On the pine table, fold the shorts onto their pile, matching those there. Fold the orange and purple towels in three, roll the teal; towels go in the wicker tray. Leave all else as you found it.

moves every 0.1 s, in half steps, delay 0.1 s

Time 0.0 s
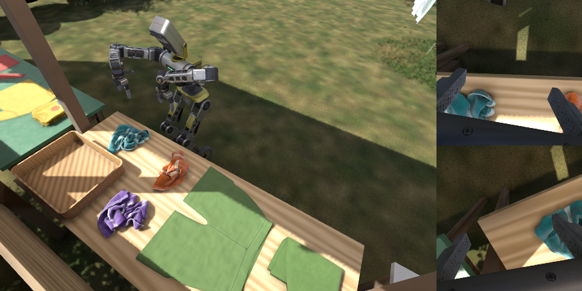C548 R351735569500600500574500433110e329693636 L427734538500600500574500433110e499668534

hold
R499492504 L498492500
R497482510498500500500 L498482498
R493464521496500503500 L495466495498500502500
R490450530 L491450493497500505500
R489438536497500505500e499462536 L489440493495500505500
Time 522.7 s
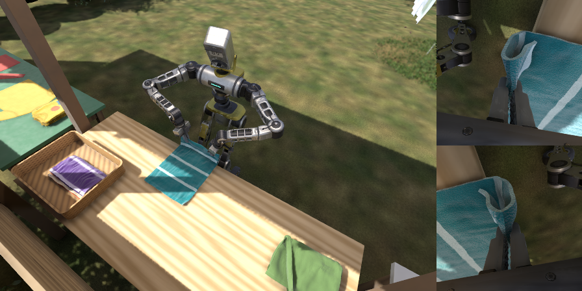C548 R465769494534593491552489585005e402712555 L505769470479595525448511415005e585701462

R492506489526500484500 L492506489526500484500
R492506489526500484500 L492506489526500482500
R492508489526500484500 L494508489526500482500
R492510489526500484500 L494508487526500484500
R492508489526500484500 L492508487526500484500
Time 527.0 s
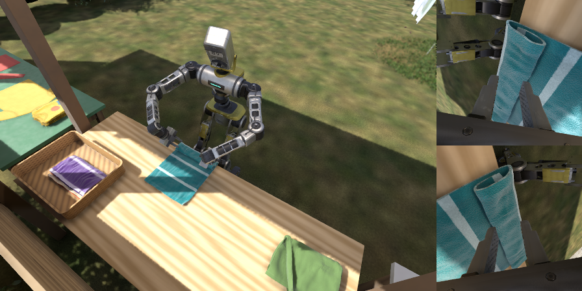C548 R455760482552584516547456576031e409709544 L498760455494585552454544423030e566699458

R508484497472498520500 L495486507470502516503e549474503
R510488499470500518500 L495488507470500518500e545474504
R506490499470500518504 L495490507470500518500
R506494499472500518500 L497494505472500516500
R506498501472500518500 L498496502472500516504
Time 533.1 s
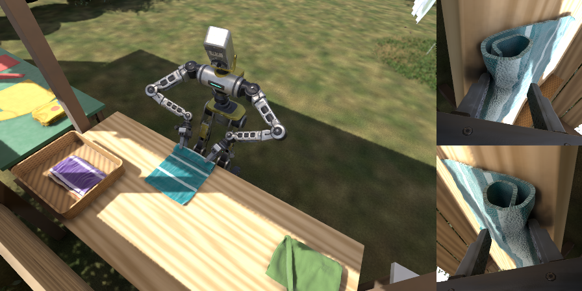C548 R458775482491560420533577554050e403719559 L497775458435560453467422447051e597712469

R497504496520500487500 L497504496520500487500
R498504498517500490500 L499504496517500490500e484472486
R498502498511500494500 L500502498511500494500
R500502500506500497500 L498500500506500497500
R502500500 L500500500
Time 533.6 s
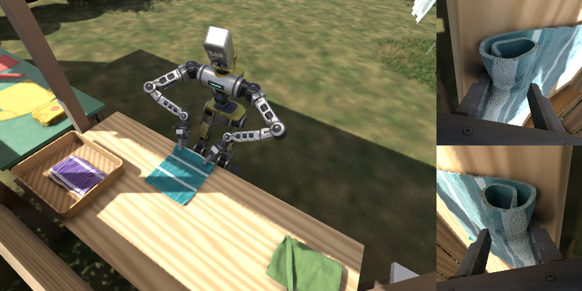C548 R457775481496570428539567563050e402715558 L497775457440570462461432437051e594707466

R500500500
hold
hold
hold
R500504500502500498496 L500504500504500497496
R500506502506500497500 L500506502505500495500
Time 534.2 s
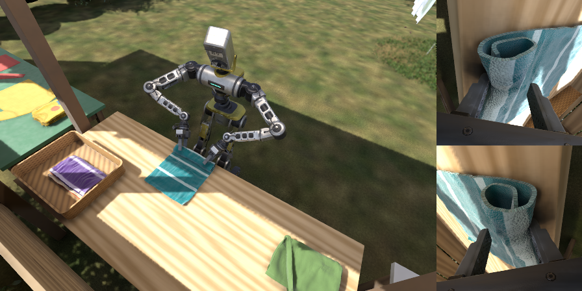C548 R457775481496570429539567563050e402714558 L496775457440570462461433437051e594706466

R503508504511500494496 L501508504509500495496
R503510504513500492500 L503510504513500492500
R503510506511500492496e499486494 L505510505513500492496
R503510506509500495500 L505510507509500495500
R505508507507500495496 L505510507507500495496
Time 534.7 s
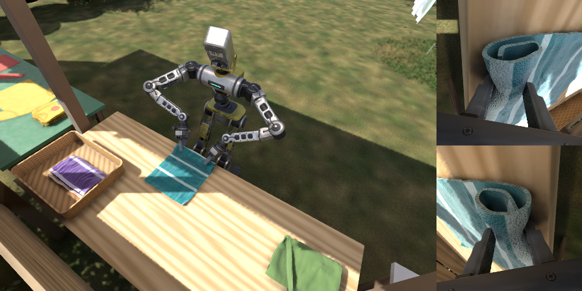C548 R458777482500576435542559569039e402712557 L497777458444577469458441431039e592704465

R505506507506500497500 L505508507
R505506507504500497496 L503506508504500497496
R505506507 L505506509
R505504505502500498496 L503504506502500500496
hold
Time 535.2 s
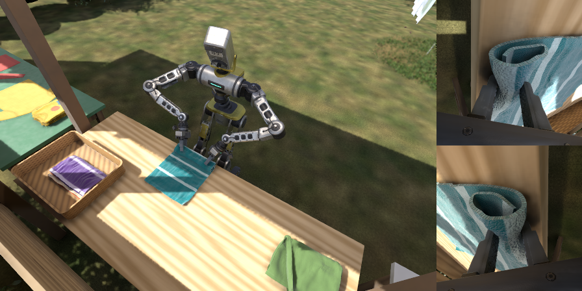C548 R459779484502579438544555571026e402712557 L498779460446580472456445429026e592704465

R502502502502500500496 L500502500500500500496
hold
R500498498500500500496 L500500500500500500496
hold
R498500498498500500496 L500500500500500500496
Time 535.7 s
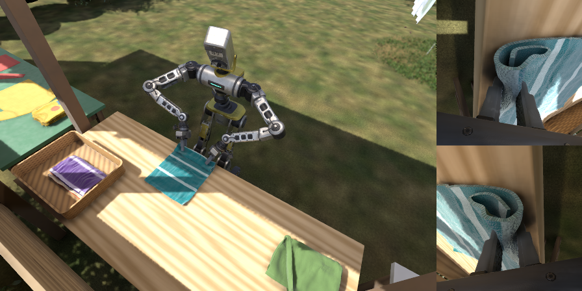C548 R459779484502579439544554572018e402712556 L498779460446580472456445429018e592704465

R498500500
R500500500500500500496 L500500500500500500496
hold
R500500500500500500497 L500500498500500500497
hold
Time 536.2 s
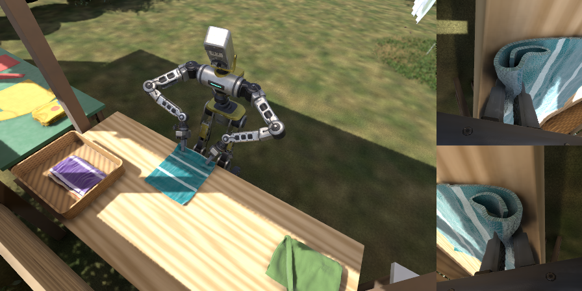C548 R459779484502579438544554571009e402712557 L498779460446580472456445429010e592704465

R500502500500500500497 L500500500500500500497
L500500500
hold
hold
R503498506498500500500 L503498506498500500500
R508496511496500503500 L508496513496500503500
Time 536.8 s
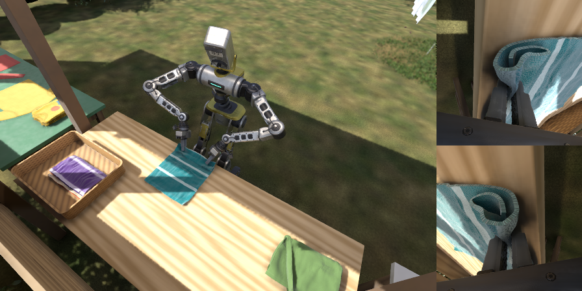C548 R459779484502579438544555571008e402712557 L498779460446580472456445429008e592704465

R513492520495500505500 L513494520495500505500
R516490528491500505500 L516492526491500505500
R517492532489500508500 L519490532489500506500
R521492533489500508500 L519490534489500508500
R523492533487500508500 L521492533487500508500
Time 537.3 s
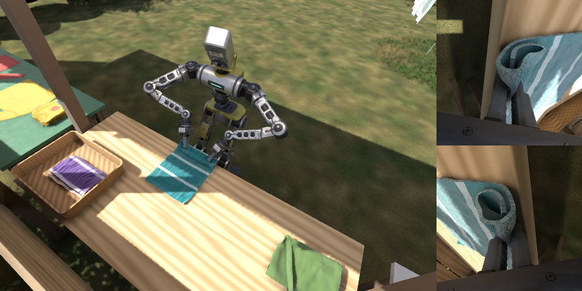C548 R463777491499574433541562567007e402716559 L502777467443575466459438433008e598707469

R521494535487500508500 L523494535487500508500
R521496535487500508500e510526501 L521496535487500508500
R521496533487500508500e512526498 L521496535487500508500
R521496533487500508500e514530500 L521496535487500508500
R523496535487500508500e516532500 L521496535487500508500
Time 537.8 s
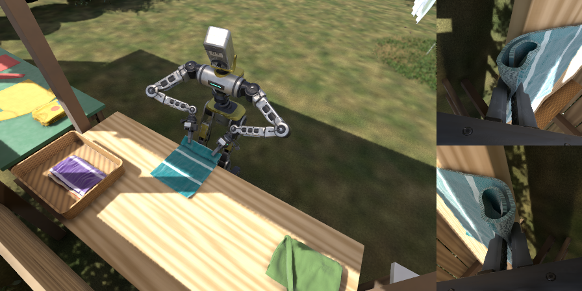C548 R468776499494566425537571560007e404722560 L508776475438567459463429440008e603712473

R521496533487500508500e518532500 L521496533489500508500
R518498530489500506500e516528500 L518498530491500507500
R515498524493500505500 L513498522491500505500
R510498517495500505500 L508498517492500503500
R505498507 L505498509496500503500
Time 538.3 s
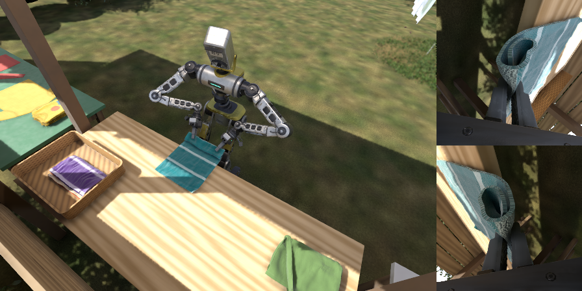C548 R474775508491558419532579552007e408730560 L513775484434558452468421448008e607716477

hold
R500500500
hold
hold
R495500495504500497500 L497498494504500497500
R492498489509500495500 L492498489509500493500
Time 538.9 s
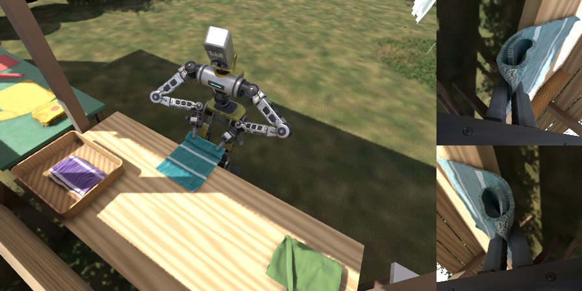C548 R474775509490557419532579552007e409731560 L513775484434558452468420448008e608716477

R490492483515500492500 L489496481515500490500
R487490482519500489500 L487492480521500489500
R487488480522500485500 L487488480524500487500e487462480
R489488481526500484500 L490486483526500484500
R490488483528500484500 L490486483526500482500
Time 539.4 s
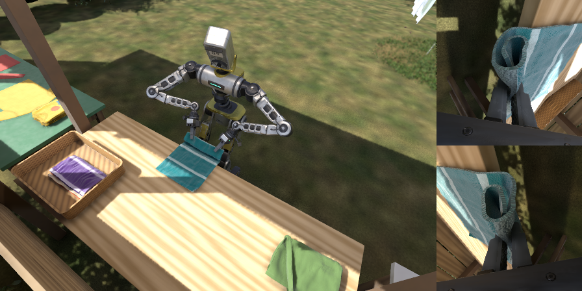C548 R471772503498572431540564566007e403721560 L510772479442573464460436435008e605708473

R490488485528500484500 L492488485528500482500
R490490485528500482500 L492490487528500482500
R492492485528500482500 L492492487528500484500
R492494487528500484500 L492494487528500484500
R492494487528500484500e493462493 L492496487528498482500
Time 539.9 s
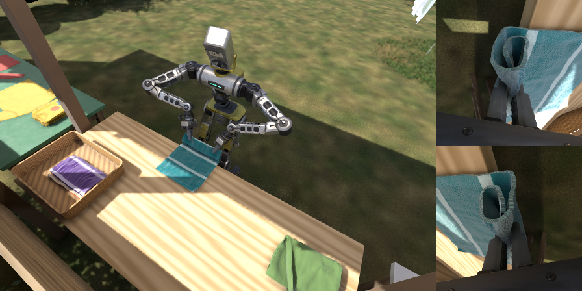C548 R468770499510587451548539579007e400710559 L508770475454587484452461422008e600699468

R490494487528500484500e495464493 L492496487528498482500
R490494487528500482500 L492496487528500484500
R494496489528500482500 L492496489528500484500
R494498489528500484500 L492496489528500484500e465484483
R492498487526500484500 L492496489528500482500e463488483
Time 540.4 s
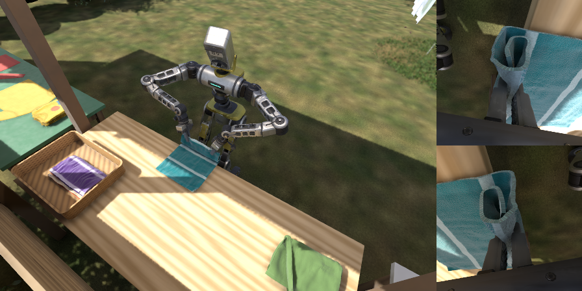C548 R466768496524594474552511585007e400704557 L505768471468595507448489415008e591694464

R492498489526500484500 L492496489528500482500e464494485
R492498489528500482500 L493500491528498484500e464502487
R494500489528500482500 L494502489528498484500e462504487
R493504491528500484500 L494502489528500484500
R494504489528500484500 L492502489526500484500
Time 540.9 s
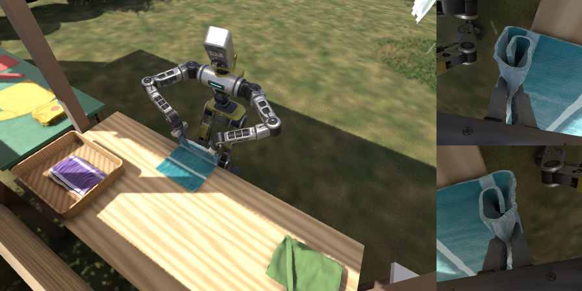C548 R464768493537593495551485584007e401704554 L504768468481594529449515416008e583694461

R494504489528502484500 L492504489526500484500
R494506489526502484500 L492508489528500482500
R492508489526500484500 L492508489528500482500
R492508489526500484500 L492508489526500484500
R492508489526500482500 L494508489526500484500
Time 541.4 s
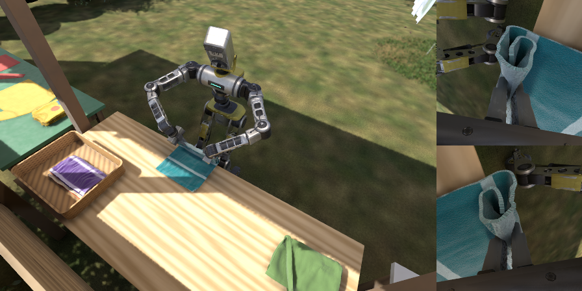C548 R462770489551584519547454576007e408710545 L501770465496585553453546424008e568700459

R492508487526500482500 L494510487526498484500
R492512487526502482500 L492510487526498484500
R492512485526502482500 L490512485526498486500
R492514487524502485500 L490514485527498488500
R492514487522502485500 L492514487525498489500
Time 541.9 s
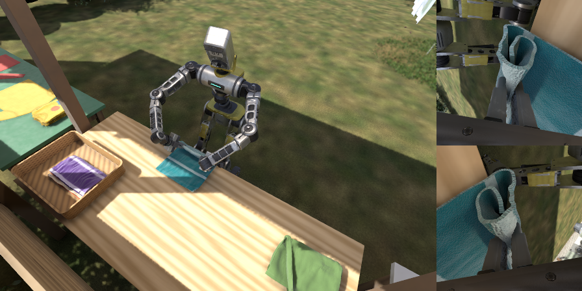C548 R460772486564568536538431562007e419716535 L499773461506569572462569438008e551709461

R492512489516502488500 L494512489519498489500
R495508493511502492500 L497508492511498492500
R498504498508502497500 L499504496505498495500
hold
L500500500500500500500
